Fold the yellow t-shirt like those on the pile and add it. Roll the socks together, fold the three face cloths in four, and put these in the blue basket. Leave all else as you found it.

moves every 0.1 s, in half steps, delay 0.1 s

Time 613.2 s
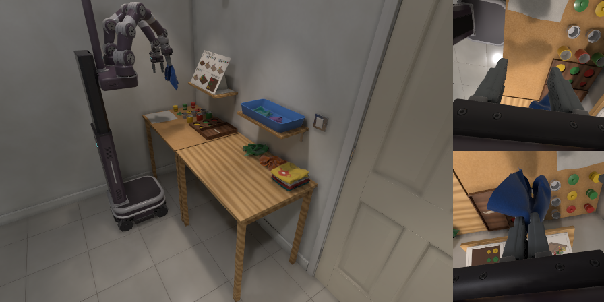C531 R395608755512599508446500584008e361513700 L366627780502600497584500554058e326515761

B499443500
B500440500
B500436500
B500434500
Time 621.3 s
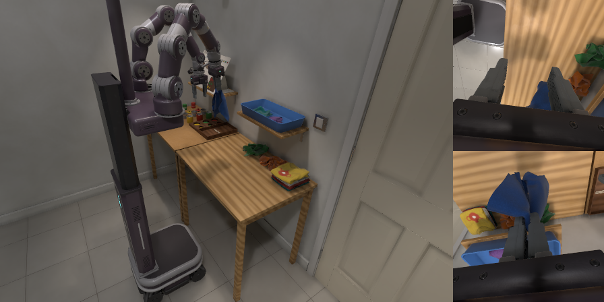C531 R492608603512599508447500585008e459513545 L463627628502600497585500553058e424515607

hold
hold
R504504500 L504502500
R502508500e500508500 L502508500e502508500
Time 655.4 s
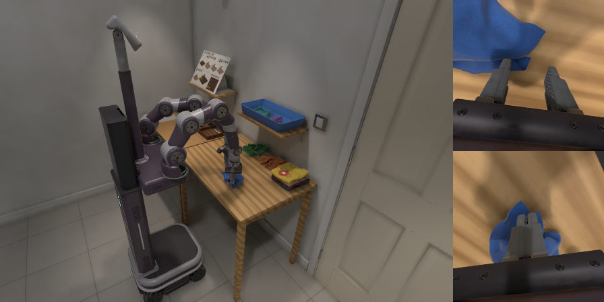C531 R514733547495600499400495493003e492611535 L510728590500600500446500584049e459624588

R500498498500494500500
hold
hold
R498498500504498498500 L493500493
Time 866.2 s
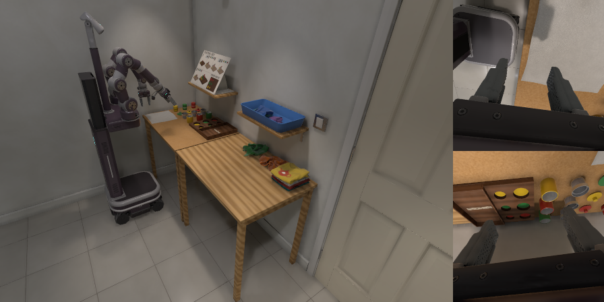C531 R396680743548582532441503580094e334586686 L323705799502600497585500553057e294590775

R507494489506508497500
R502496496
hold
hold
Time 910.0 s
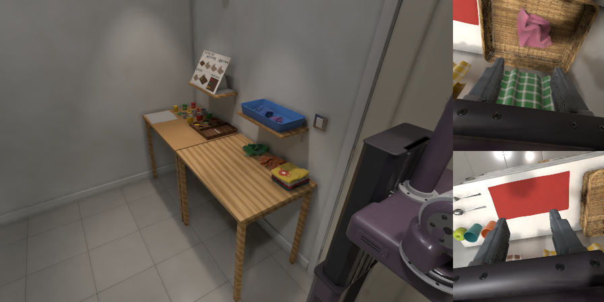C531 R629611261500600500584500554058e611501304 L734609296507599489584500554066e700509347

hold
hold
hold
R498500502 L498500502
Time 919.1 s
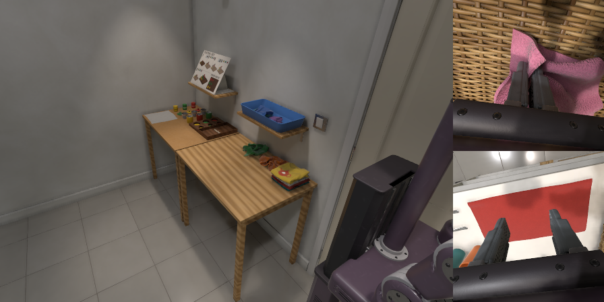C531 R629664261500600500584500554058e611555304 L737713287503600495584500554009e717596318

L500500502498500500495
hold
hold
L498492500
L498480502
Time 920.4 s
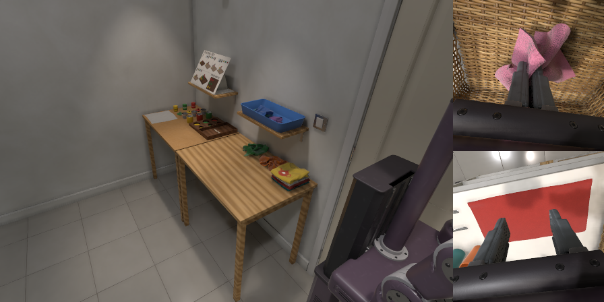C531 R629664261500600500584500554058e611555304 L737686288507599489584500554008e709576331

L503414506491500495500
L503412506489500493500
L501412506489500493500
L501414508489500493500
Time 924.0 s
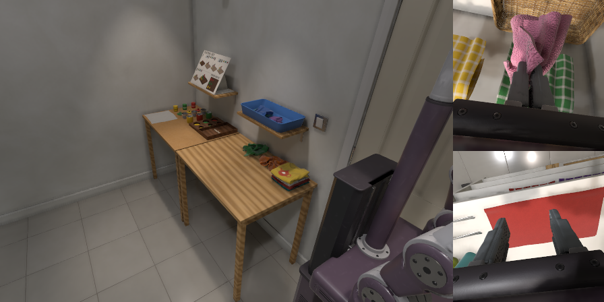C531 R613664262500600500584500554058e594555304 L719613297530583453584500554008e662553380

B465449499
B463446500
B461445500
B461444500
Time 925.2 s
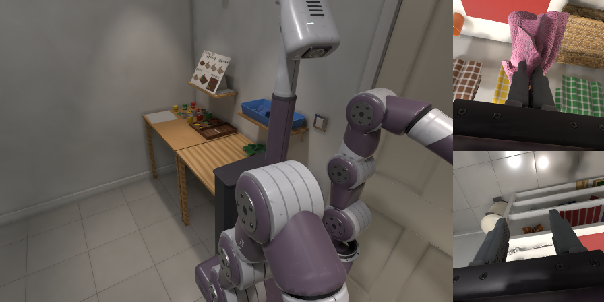C531 R532664265501600500584499554058e514555308 L637612300530583453584500554008e582552383

B488483500
B493491500
B496496501
B493498507
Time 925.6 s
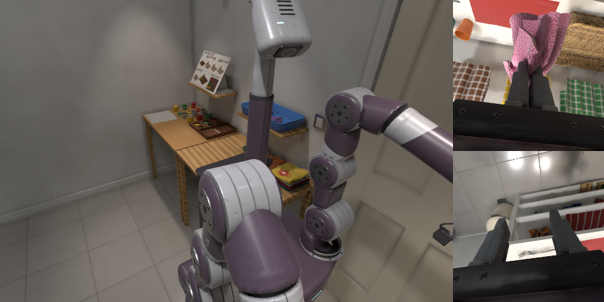C531 R522664266501600500584499554058e505555308 L628612301530583453584500554008e572552383

B485497515
B476494524
B468491532
B460488539
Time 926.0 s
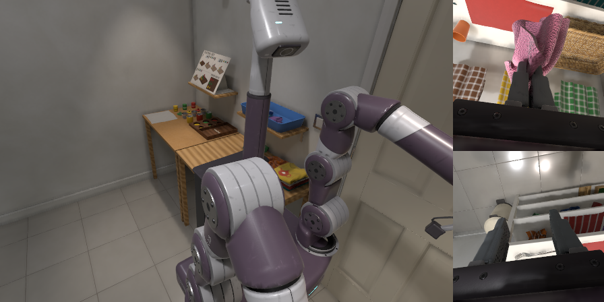C531 R523665269500600501582500557058e502555312 L628613308532583454582500557008e567553390

B454486546
B449484552
B443483557
B439481561
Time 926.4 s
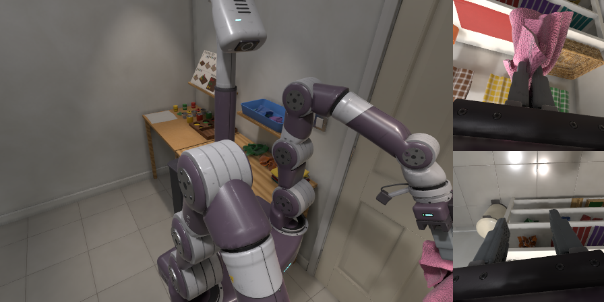C531 R519664283500600500574500568058e494555322 L618613336538583458574500567008e547553408

B436480564
B434479566
B434479567
B434479567
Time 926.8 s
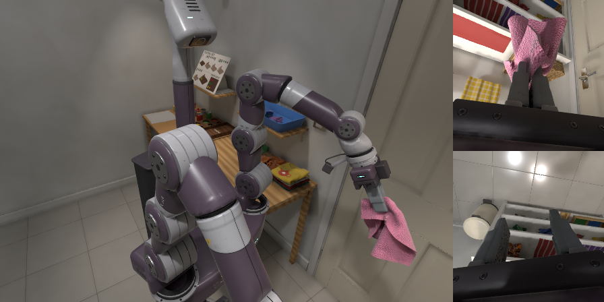C531 R513664301500600500559500581058e480555334 L599613372545583466560500580008e516553429

B435479565
L500498500500496500500 B438480562
L498498500 B442482558
B446483554
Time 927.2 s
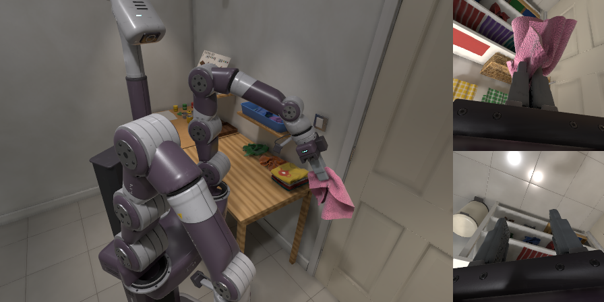C531 R502664318500600500542500591058e464555343 L573613404551583476542500591008e481553443

B452485548
B459488541
B466490534
B474492527
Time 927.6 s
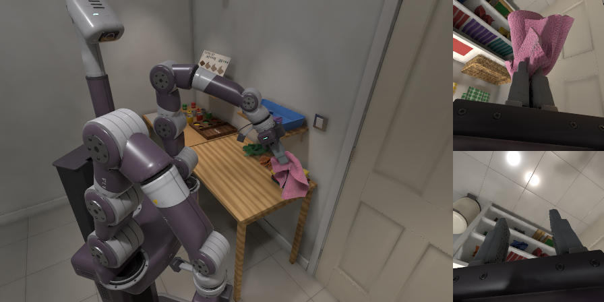C531 R492664328500600500528500596058e451555348 L548612424554583484528500596008e452553449

B482495519
B490498510
B497501504
B500507505
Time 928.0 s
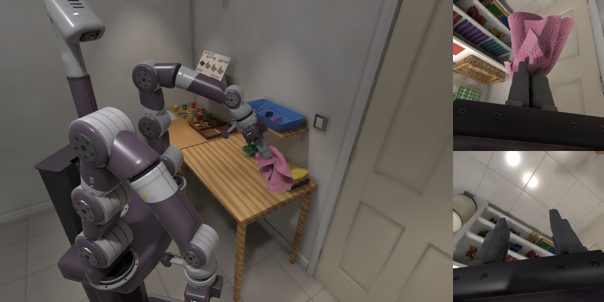C531 R487664332500600500522500598058e446555349 L538612431555583488522500598008e441553451

B500514510
L501500506 B500522516
B499529522
B498536527
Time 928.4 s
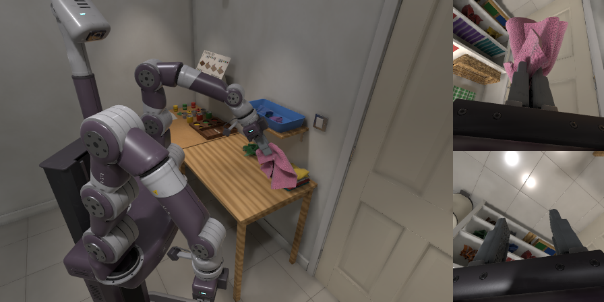C531 R492665339500600501519499598058e449555356 L540613439555583490519500598008e441553457

B498542532
B498548537
L498498504500500500500 B497553541
B496558545
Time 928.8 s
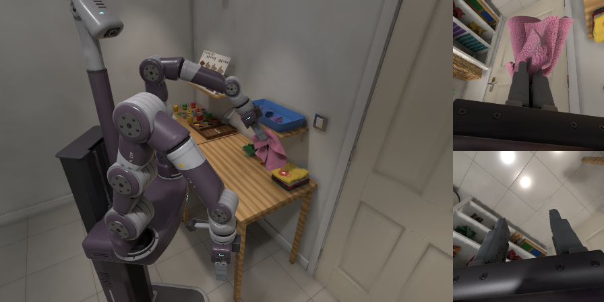C531 R501664364500600501510499600058e456555376 L538613469556583495509500600008e439553476

L497498506 B496562548
B495565550
B495568552
B495570554
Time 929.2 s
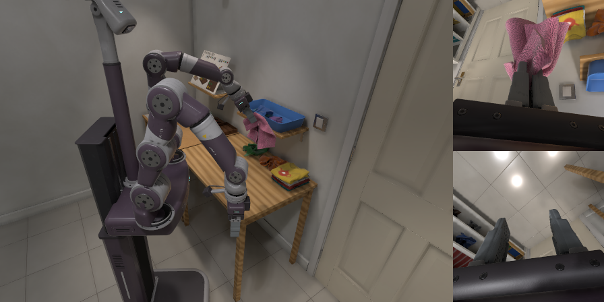C531 R510664403500600500495500600058e464555408 L532613512556583503495500600008e432553504

B495571555
B495571555
B495571554
B495570553
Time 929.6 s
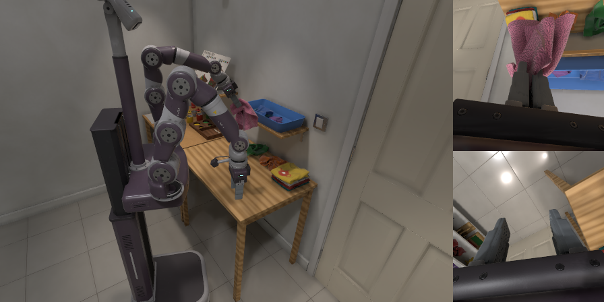C531 R513664448500600500479500598058e467555446 L517613560555583512479500598008e419553535

B495567552
B495564550
B496560546
B497556543
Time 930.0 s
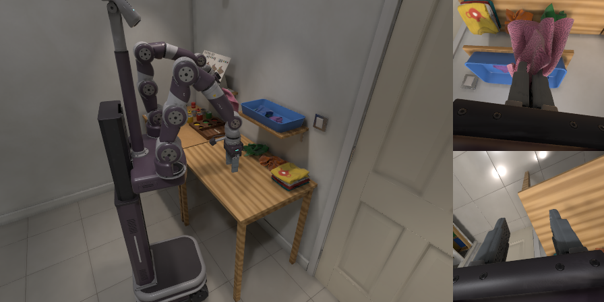C531 R508664492500600500464500593058e463555482 L495613603552583520464500593007e403553563

B497552540
B497546535
B498540530
B499533526
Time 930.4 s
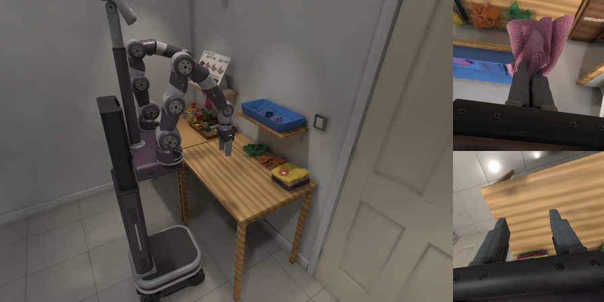C531 R501664525500600500453500588058e457555509 L474613633549583526453500588007e387553582

B499526521
B499518514
B499511508
L501498494
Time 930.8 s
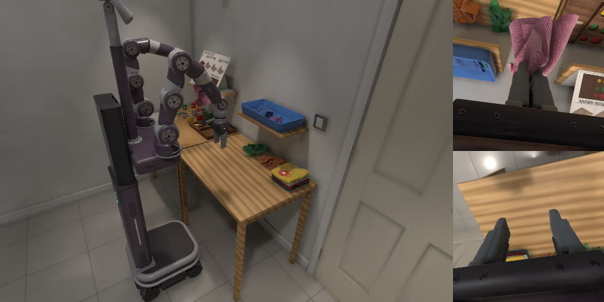C531 R495664541500600500447500585058e453555523 L461613647548583529447500585007e378553591

hold
hold
hold
hold
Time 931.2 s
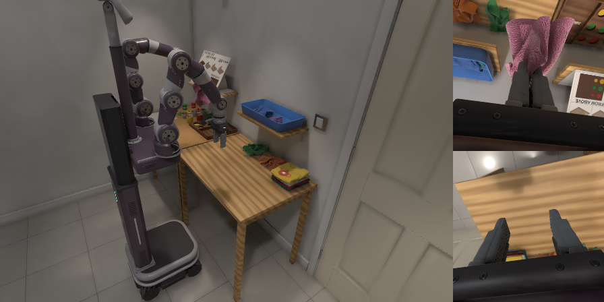C531 R494664542500600500447500584058e452555524 L460613648547583530447500585007e377553592

hold
hold
hold
hold
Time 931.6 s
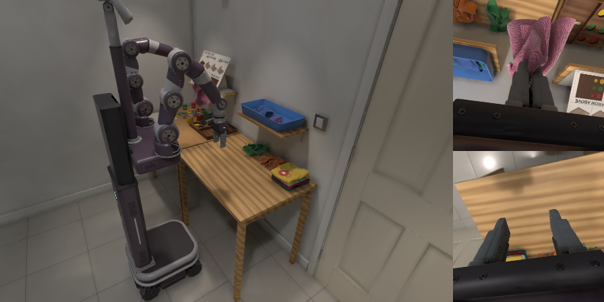C531 R494664542500600500447500585058e452555524 L460613648547583530447500585007e377553592

hold
hold
hold
hold
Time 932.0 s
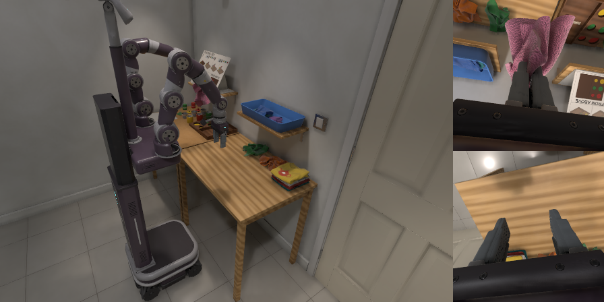C531 R494664542500600500447500585058e452555524 L460613648547583530447500585007e377553592

hold
hold
hold
hold
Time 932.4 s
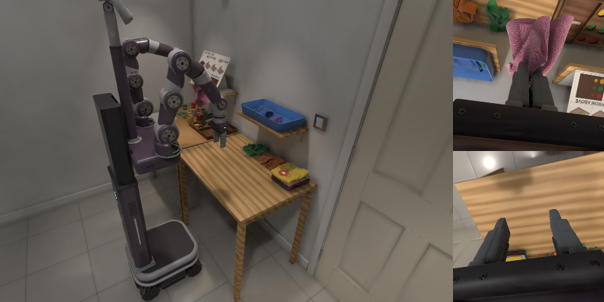C531 R494664542500600500447500585058e452555524 L460613648547583530447500585007e377553592

hold
hold
hold
hold
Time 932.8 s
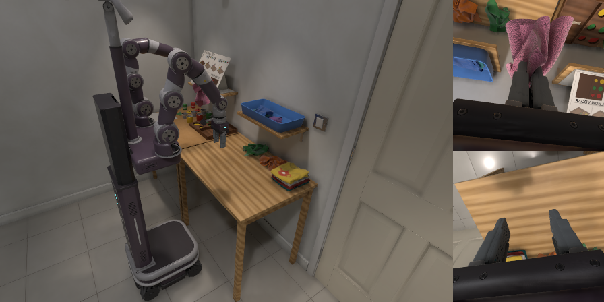C531 R494664542500600500447500585058e452555524 L460613648547583530447500585007e377553592

hold
hold
hold
hold
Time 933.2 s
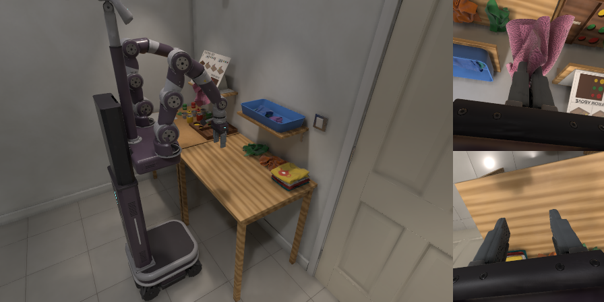C531 R494664542500600500447500585058e452555524 L460613648547583530447500585007e377553592

R500500500500494500500 L499502494
R502504502502488500497 L501508486498498502500
R506508503504478500500 L504516478498498504500
R510512503504468498500 L507522471496500504500
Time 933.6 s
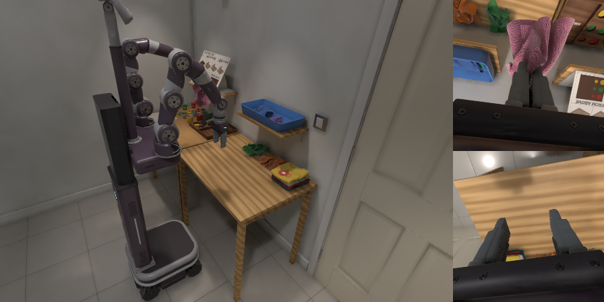C531 R495665542500600501443499582055e453555524 L460614646547583530447500584007e377553592

R510512503504466498500 L507526465496500504500
R511512505504466498500 L507526465496498504500
R509512505504464500500 L507526465496498504500
R509512505504466500500 L505526465495500507500
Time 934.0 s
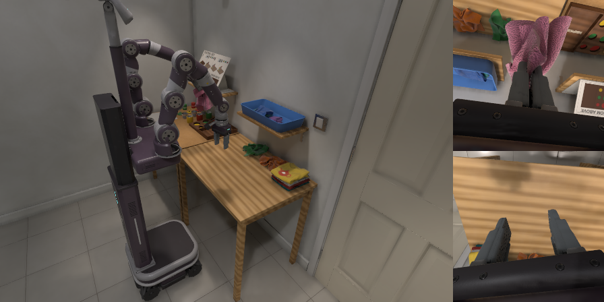C531 R497668543500600504424498565055e457556525 L462619640544585528446500584007e378553593

R511512505504466498500 L505526465495500507500
R510512503504466498497 L507524465496500504500
R508512503504466498500 L507524465496500504500
R509512505504466498500 L505526465496498504500
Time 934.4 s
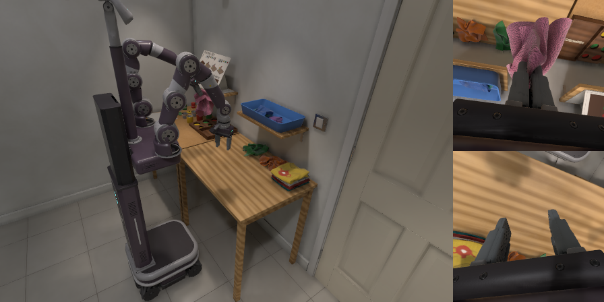C531 R500671544499600507410496543053e461558526 L464625632540588526447500585007e380553595

R509512505504464498500 L505526467496498504500
R508512503504464500500 L507524467496500504500e519496506
R509512505506466499500e518512502 L507524467495500507500e523494506
R509514505506466497500 L507526465495500507500
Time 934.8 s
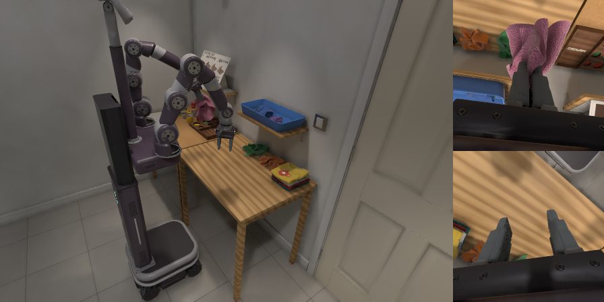C531 R502674545498600509402496517052e465560527 L466631625537590524446500584007e383552596

R508512503504466498500 L505526465496498504500
R508510503504466498500 L505524465496498504500
R509512505504466498500 L505526467496500504500
R509512505504466500497 L505526467496500504500
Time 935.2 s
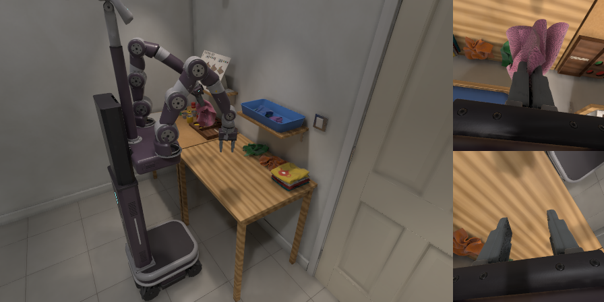C531 R504677546496599512400497491052e469562527 L468637617533592521446499584007e388552596

R509512505504466500497 L505526467494498505500
R508512503504466498500 L507524465494498505500
R506512503504466498500 L505524465497500506500
R506510503504466498500 L505524467497500506500
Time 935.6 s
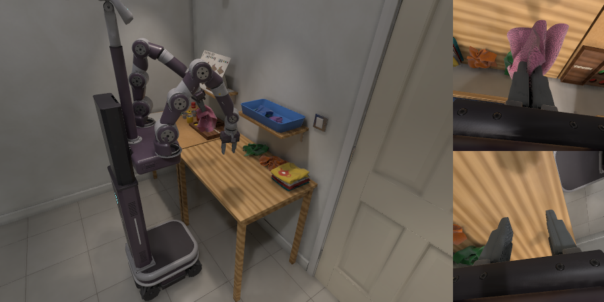C531 R507680547493599514406498465049e474565528 L469643610529594519446500584007e394553596

R504508504504474498500 L504518476
R502506502502484500500 L500510484
R500500502502492500500 L497504492498500500500
R498498500
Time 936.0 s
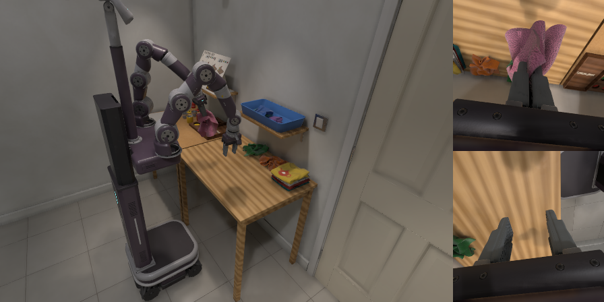C531 R508682548490599514415499447049e477568529 L471647605526595517446499584007e398554595

hold
hold
hold
hold
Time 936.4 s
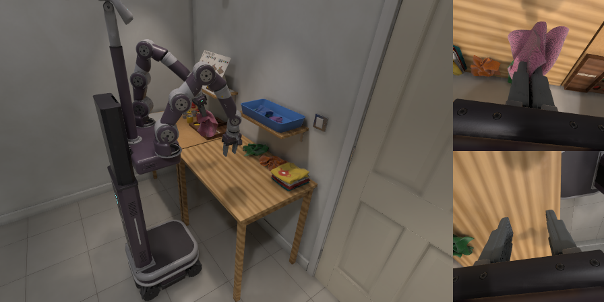C531 R508682548490598515416500446049e477568529 L471647604526595516447500584007e398554595

L496498502
hold
L498498500500498500500
L498498500
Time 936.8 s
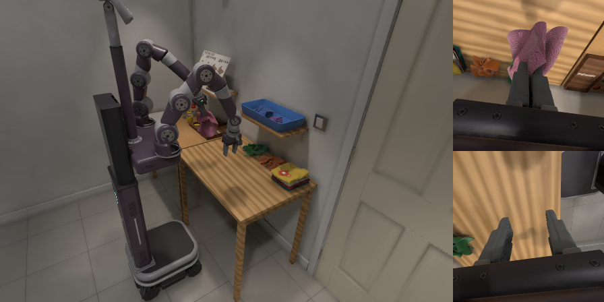C531 R508682548490598515416500446049e477568529 L471647605526595516447500585007e398554595

hold
hold
hold
L496500500
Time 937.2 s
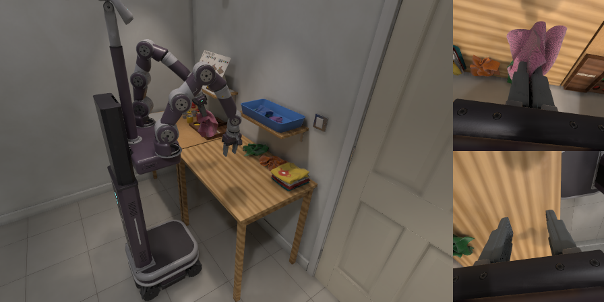C531 R508682548490598515416500446049e477568529 L471647605526595517446500584007e399554595

R496508500e500510500 L496508500e502508500
R498524500e500524500 L498522500e500524500
R498538500e502538502 L498538500e502536500
R498546500e504542502 L498546500e506540499
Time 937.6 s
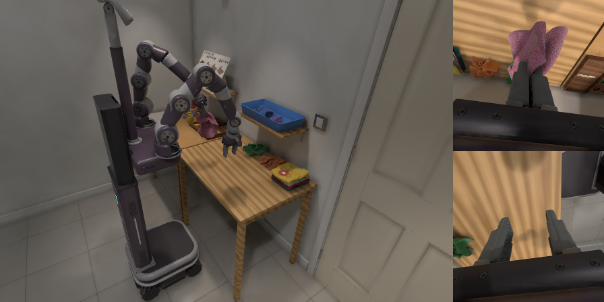C531 R508685548490598515416500446049e477570529 L471650605526595517446500584007e399556595

R498544500e504542502 L496544500e506538499
R498536500e500536500 L496536500e500536500
R498530500e498534500 L498532498e498536500
R496534498e498536500 L498534498e500538500
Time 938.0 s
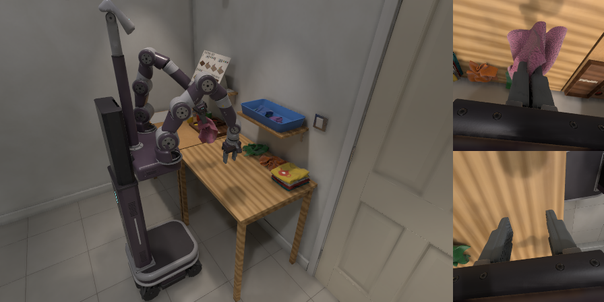C531 R508695548490598515416500446049e478579529 L471660605526595517446500584007e400565595

R498536498e500538500 L498536500e500538500
R498536500e500538500 L498536502e500538500
R498530500e496534500 L498528500e496536500
R498516500e492524499 L496516500e492528499
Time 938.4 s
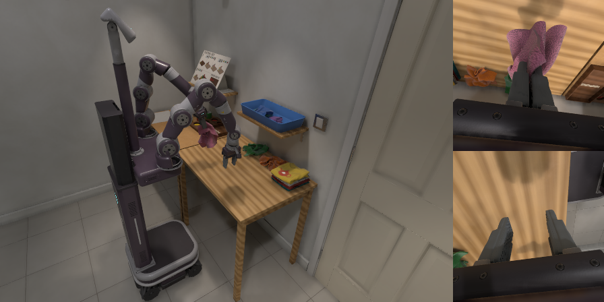C531 R508703548490598515416500446049e478587529 L471668605526595517446500584007e400573595

hold
L496498500
hold
hold
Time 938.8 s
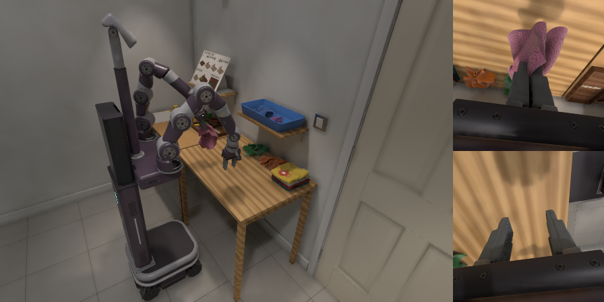C531 R508705548490598515416500446049e477590529 L471670605526595517446500584007e398577595

hold
hold
hold
hold
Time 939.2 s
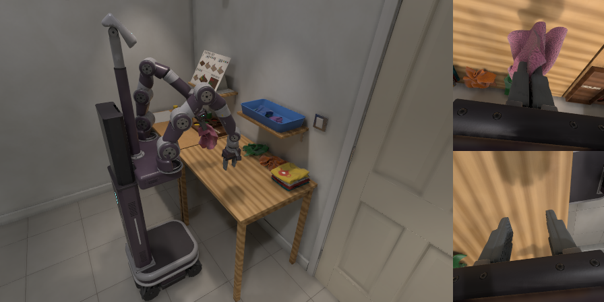C531 R508705548490598515416500446049e477590529 L471670605526595517446500584007e399577595

hold
hold
hold
hold
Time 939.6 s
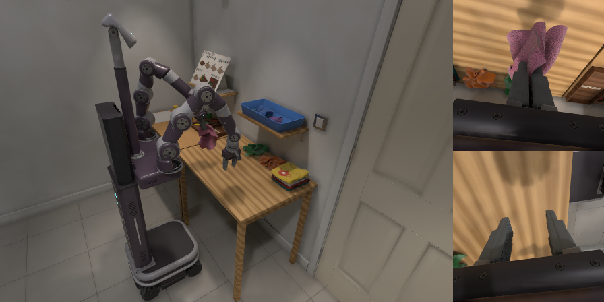C531 R508705548490598515416500446049e477590529 L471670605526595517446500584007e399577595

hold
hold
hold
hold
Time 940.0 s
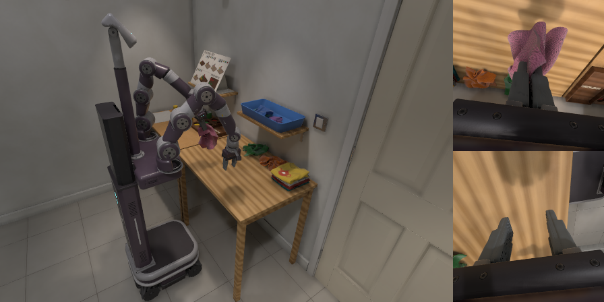C531 R508705548490598515416500446049e477590529 L471670605526595517446500584007e399577595

hold
hold
hold
hold
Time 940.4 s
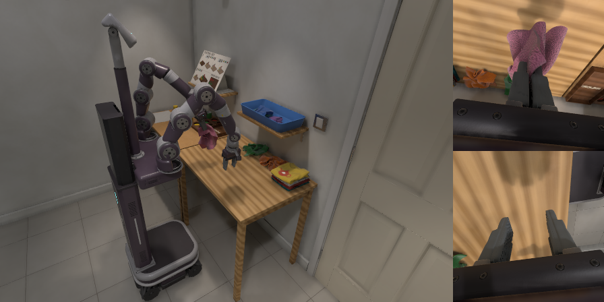C531 R508705548490598515416500446049e477590529 L471670605526595517446500584007e399577595

hold
hold
hold
hold
